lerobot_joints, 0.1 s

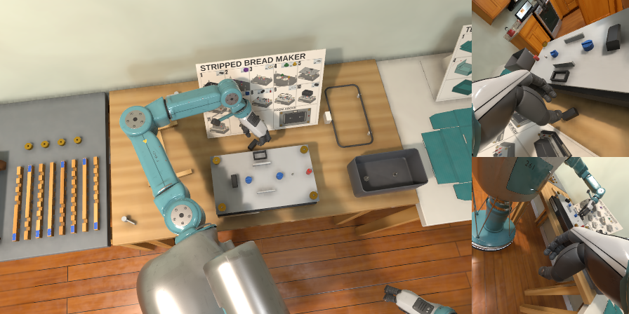R joints 102 52 -80 86 124 -89 -73, 502 -237 141, 0 0 -100, -33 95 0, 26, tips 15 26 124, 24 68 126, 7 67 125. L joints 106 95 -94 108 119 -65 -53, 416 411 92, 0 0 -100, -51 86 0, 29, tips 15 -25 124, 24 -69 125, 6 -69 126. Torso joints 212. Base. Camera 149 57 1195, 15 28 -95, 87 -49 0
{"right_j1.pos": 101.6, "right_j2.pos": 51.6, "right_j3.pos": -80.0, "right_j4.pos": 85.6, "right_j5.pos": 124.2, "right_j6.pos": -88.7, "right_j7.pos": -72.6, "right_grip.pos": 28, "right_thumb_x.pos": 15.0, "right_thumb_y.pos": 26.0, "right_thumb_z.pos": 124.4, "right_index_x.pos": 24.0, "right_index_y.pos": 67.7, "right_index_z.pos": 125.7, "right_middle_x.pos": 6.7, "right_middle_y.pos": 67.2, "right_middle_z.pos": 125.1, "left_j1.pos": 106.3, "left_j2.pos": 95.1, "left_j3.pos": -94.3, "left_j4.pos": 107.9, "left_j5.pos": 118.6, "left_j6.pos": -65.3, "left_j7.pos": -53.1, "left_grip.pos": 30, "left_thumb_x.pos": 15.3, "left_thumb_y.pos": -24.9, "left_thumb_z.pos": 123.9, "left_index_x.pos": 23.7, "left_index_y.pos": -68.8, "left_index_z.pos": 125.1, "left_middle_x.pos": 6.3, "left_middle_y.pos": -69.1, "left_middle_z.pos": 125.6, "t1.pos": 212.4, "forward.pos": 0.0, "left.pos": 0.0, "turn_left.pos": 0.0}

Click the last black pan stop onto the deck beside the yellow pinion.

{"right_j1.pos": 101.6, "right_j2.pos": 51.6, "right_j3.pos": -80.0, "right_j4.pos": 85.6, "right_j5.pos": 124.2, "right_j6.pos": -88.7, "right_j7.pos": -72.6, "right_grip.pos": 28, "right_thumb_x.pos": 15.1, "right_thumb_y.pos": 25.4, "right_thumb_z.pos": 124.4, "right_index_x.pos": 24.4, "right_index_y.pos": 67.8, "right_index_z.pos": 125.7, "right_middle_x.pos": 6.8, "right_middle_y.pos": 67.3, "right_middle_z.pos": 125.0, "left_j1.pos": 104.6, "left_j2.pos": 93.1, "left_j3.pos": -95.8, "left_j4.pos": 104.6, "left_j5.pos": 121.4, "left_j6.pos": -66.4, "left_j7.pos": -62.1, "left_grip.pos": 30, "left_thumb_x.pos": 15.5, "left_thumb_y.pos": -24.7, "left_thumb_z.pos": 123.9, "left_index_x.pos": 23.7, "left_index_y.pos": -68.4, "left_index_z.pos": 125.1, "left_middle_x.pos": 6.3, "left_middle_y.pos": -69.1, "left_middle_z.pos": 125.7, "t1.pos": 212.4, "forward.pos": -0.2, "left.pos": 0.0, "turn_left.pos": 0.0}
